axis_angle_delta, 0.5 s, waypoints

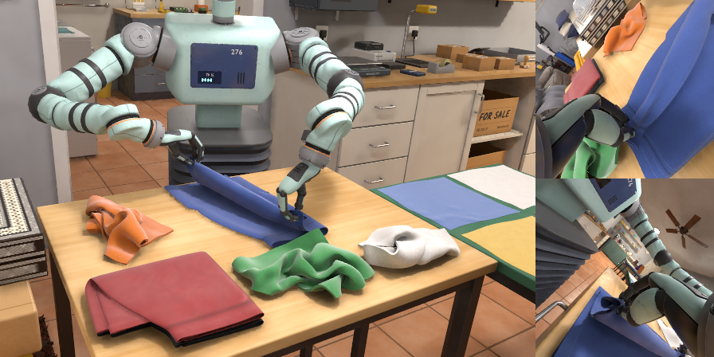R 404 -102 877, -13 42 -90, -27 85 44, 0, tips 11 38 102, 19 45 104, 4 48 105. L 659 97 854, -9 21 -97, -39 89 22, 0, tips 14 -35 103, 17 -48 105, 4 -45 104. Base. Camera 1582 -160 1311, -91 19 -37, 18 98 6

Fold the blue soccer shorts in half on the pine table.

right position: -1.4 3.3 5.0; rotation: -0.94 -0.34 -0.04 3.7; thumb: 0.5 2.1 -1.1; index: -0.3 -1.6 -0.8; middle: 0.0 -0.9 -0.5
left position: -0.7 1.8 2.0; rotation: -0.92 -0.38 0.00 3.9; thumb: 0.3 -2.5 -1.4; index: 0.0 1.9 -0.9; middle: 0.0 0.7 -0.4
base: 0.0 0.0 0.0
